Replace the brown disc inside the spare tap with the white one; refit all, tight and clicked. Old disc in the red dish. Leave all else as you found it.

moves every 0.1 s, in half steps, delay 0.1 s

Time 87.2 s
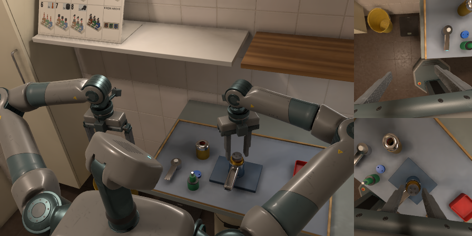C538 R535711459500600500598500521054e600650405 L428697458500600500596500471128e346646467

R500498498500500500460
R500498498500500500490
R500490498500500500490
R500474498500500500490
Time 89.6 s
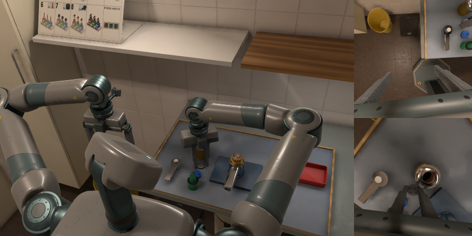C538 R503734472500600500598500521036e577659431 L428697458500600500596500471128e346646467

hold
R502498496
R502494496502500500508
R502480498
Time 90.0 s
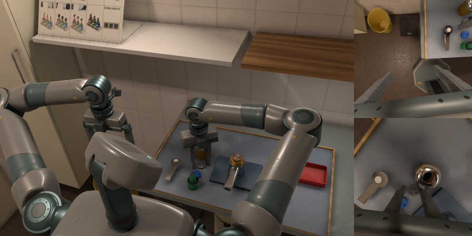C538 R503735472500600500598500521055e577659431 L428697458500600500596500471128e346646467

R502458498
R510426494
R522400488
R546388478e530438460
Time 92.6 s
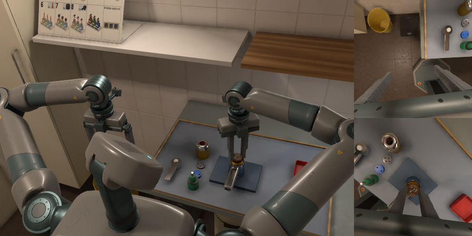C538 R535712459500600500598500521033e601650405 L428697458500600500596500471128e346646467

R528406494500520500500e500452476
R566428490500524500500e520470454
R604468484500526500500e542502436
R628506482500526500500e552526426
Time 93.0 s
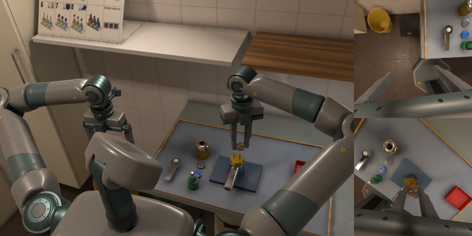C538 R539698459500600500599500512033e601643401 L428697458500600500596500471128e346646467

R634532482500526500500e554540424
R632548482500526498500e548546430
R628556484500526498500e544544430
R626560482500526498500
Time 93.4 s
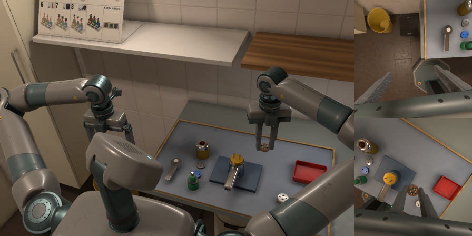C538 R563703456500600500600500495033e612650385 L428697458500600500596500471128e346646467

R624562484500526498500
R622566484500526498500
R616566484500526498500
R604564486500526498500
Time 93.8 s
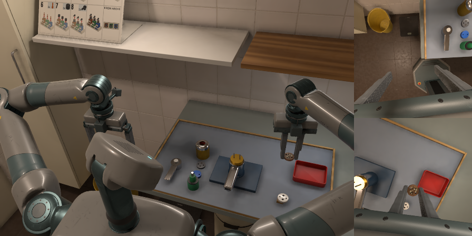C538 R581712454500600500598500482033e616656377 L428697458500600500596500471128e346646467

R586554488500524498500
R562546490502524498500
R540530494502520498500
hold
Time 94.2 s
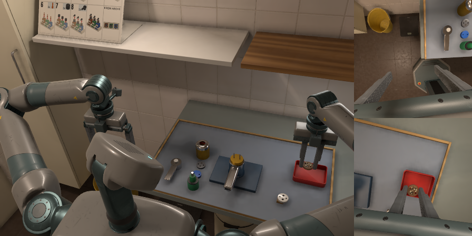C538 R598723452500600500594500466033e619663369 L429697458500600500596500471128e346646467

R506504498500506500500
hold
hold
hold
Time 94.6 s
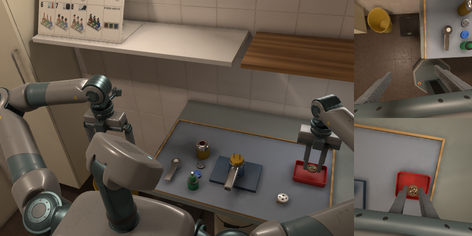C538 R600725452500600500593500462033e620663369 L428697458500600500596500471128e346646467

hold
hold
R496496500
hold
R496496500
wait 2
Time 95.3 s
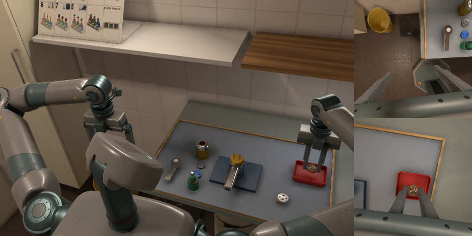C538 R600724452500600500593500462033e620663369 L429697458500600500596500471128e346646467

R498508500
R498520500e500504502
R498536498e500508504
R498542498e500510504
R498540498
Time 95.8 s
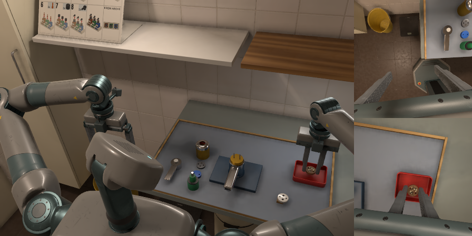C538 R599728452500600500593500462033e620664369 L429697458500600500596500471128e346646467

R498530498502500500500
R498516498
hold
hold
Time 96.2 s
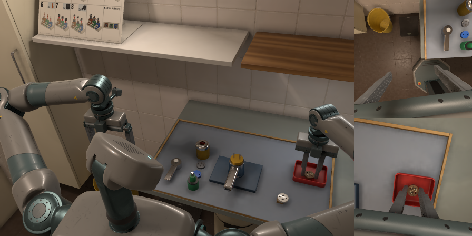C538 R599733452500600500593500462033e620666369 L429697458500600500596500471128e346646467

hold
R498498498500500500513
hold
hold
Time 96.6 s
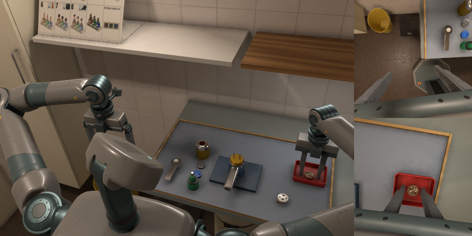C538 R599734452500600500593500462046e620666369 L429697458500600500596500471128e346646467

hold
R498490498500496500514
R498474498500490500500
R488456490500482500500
R470440476500472500500
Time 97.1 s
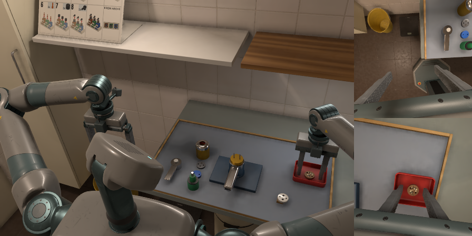C538 R599732452500600500593500464060e620665369 L429697458500600500596500471128e346646467

R446440456500464500500
R424454436500460500500
R408476424500458500500
R400494418498458500500e504496476
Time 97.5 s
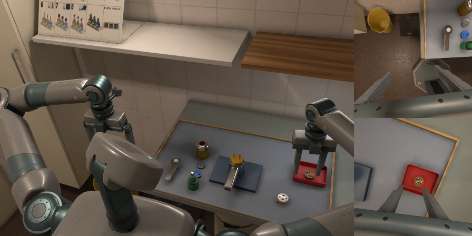C538 R590723444500600501599500485060e621663364 L428697458500600500596500471128e346646467

R404504422498460500500e504498480
R414512428498460500500e502498486
R428516440498464502500
R446520454498468502500
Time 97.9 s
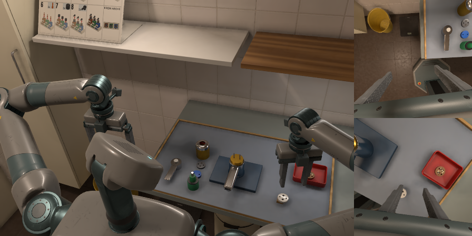C538 R575724432501600501600499509060e621663360 L428697458500600500596500471128e346646467

R464516470498478502500
hold
hold
hold
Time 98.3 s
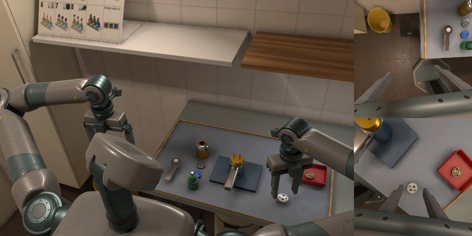C538 R570726427500600500598500521060e621664360 L428697458500600500596500471128e346646467

hold
R498510498
R498522498
R498530498
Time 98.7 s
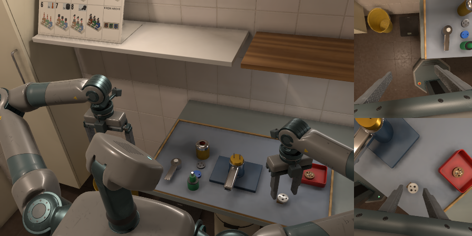C538 R569727427500600500598500521060e621664360 L428697458500600500596500471128e346646467

R498528498
R500518498502498500500
hold
hold
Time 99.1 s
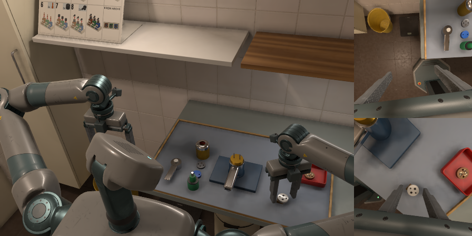C538 R569732427500600500598500521060e622666360 L429697458500600500596500471128e346646467

R498498498500500500500
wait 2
R498498498500500500460
R498498498500500500460
R498498498500500500460
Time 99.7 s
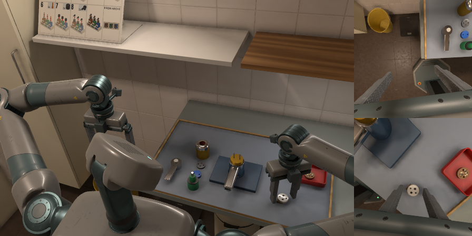C538 R569732427500600500598500521046e622666360 L428697458500600500596500471128e346646467

R500498500500500500466
hold
hold
R498488498
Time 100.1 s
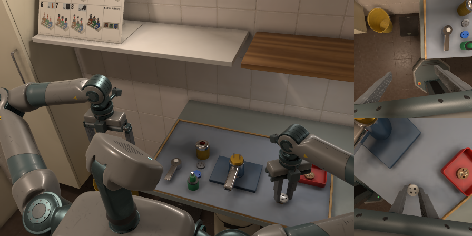C538 R569732427500600500598500521033e622666360 L428697458500600500596500471128e346646467

R498472498
R490446504
R478420516
R460406534e482446560
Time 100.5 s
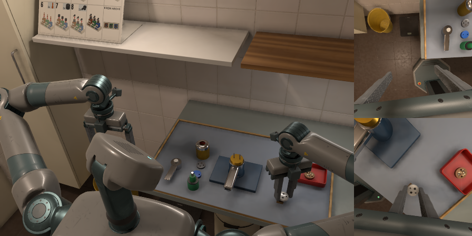C538 R569728427500600500598500521033e621665360 L429697458500600500596500471128e346646467

R442404552
R424414568
R414426578
R408440584
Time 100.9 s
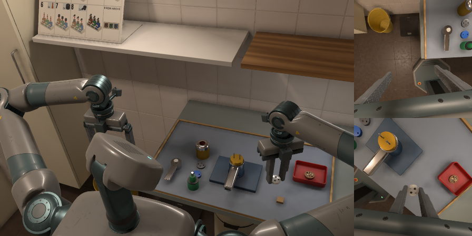C538 R559712437500600500598500521033e616653377 L428697458500600500596500471128e346646467

R404450586e436450620
R406462584e434456612
R412476578e436468600
R428492564e446484582
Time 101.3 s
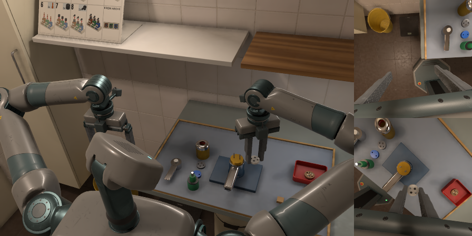C538 R546704449500600499598500521033e608647392 L428697458500600500596500471128e346646467

R446508546
R468512528
R484510512
hold
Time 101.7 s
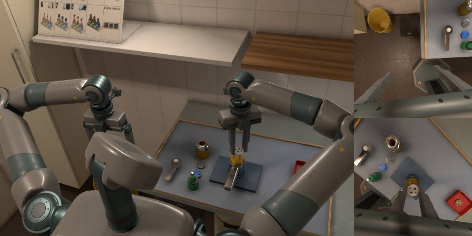C538 R535704459500600499598500521033e600645404 L428697458500600500596500471128e346646467

hold
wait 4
R502500498
hold
hold
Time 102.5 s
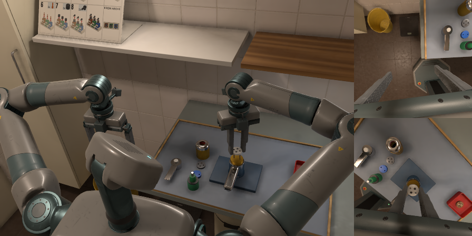C538 R535705459500600500598500521033e600645405 L428697458500600500596500471128e346646467

hold
R500502496
R500508496
R500514496
R500520496
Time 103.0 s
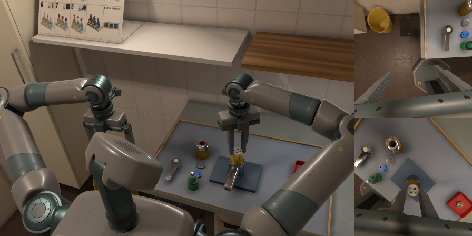C538 R535706459500600500598500521033e600646405 L428697458500600500596500471128e346646467

R500528498
R500534498
R500530498
R500522498
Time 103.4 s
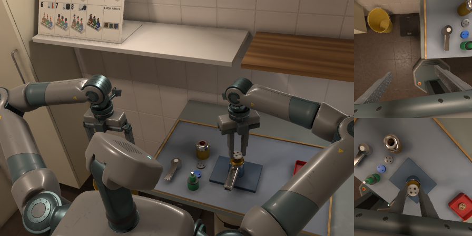C538 R535710459500600500598500521033e600648405 L428697458500600500596500471128e346646467

hold
hold
R500500498
hold
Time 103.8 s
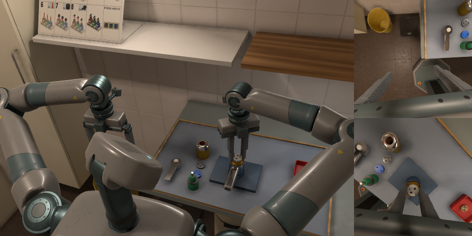C538 R535713459500600500598500521033e601650405 L428697458500600500596500471128e346646467

hold
R500500498500498500513
hold
hold
hold
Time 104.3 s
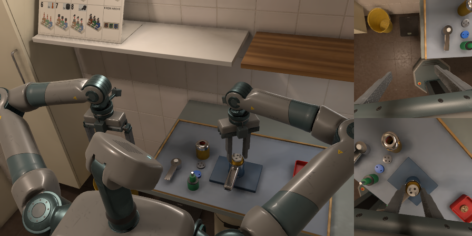C538 R535713459500600500598500522046e601650405 L428697458500600500596500471128e346646467

R498490498500500500514
R500474498
R490454502500502500500e486472506
R474434508e474458516
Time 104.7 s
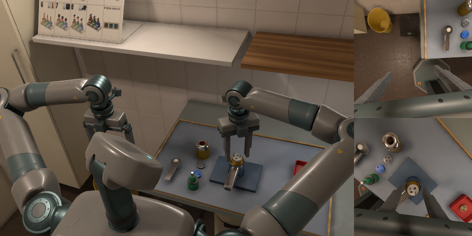C538 R535710459500600500598500522060e600648405 L428697458500600500596500471128e346646467

R446442520e456458538
R418470532
R400510540500502500500
R394542542
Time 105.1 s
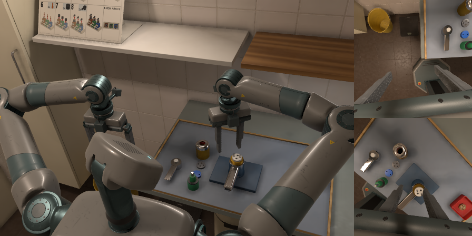C538 R526703463500600500598500521060e595643410 L428697458500600500596500471128e346646467

R402566538
R412582534502502500500e436534570
R428588526
R444586520
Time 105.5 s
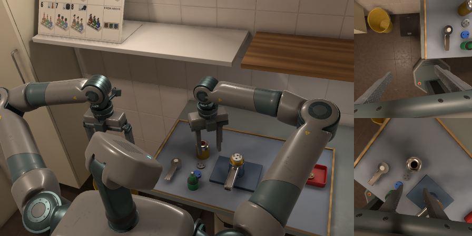C538 R510715470501600499598500520060e583646423 L428697458500600500596500471128e346646467

R464578512
R480562508502502502500
R492544502
hold
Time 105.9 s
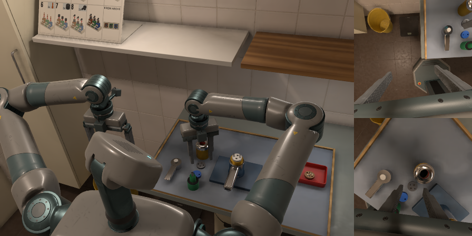C538 R503727472500600500598500519060e577653430 L428697458500600500596500471128e346646467

R500508498
R500500498500500500500
hold
hold
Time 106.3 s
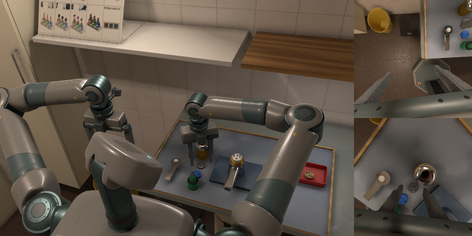C538 R503730472500600500598500519060e577655431 L428697458500600500596500471128e346646467

R502508498500498500500
R502520498
R502526498500496500500
R500524498
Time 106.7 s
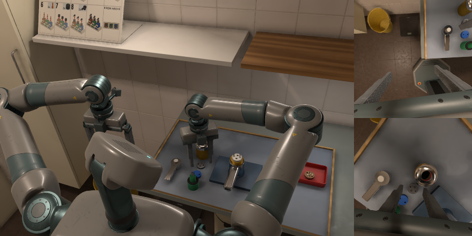C538 R503731472500600500598500520060e577656431 L428697458500600500596500471128e346646467

R500516498
hold
hold
hold
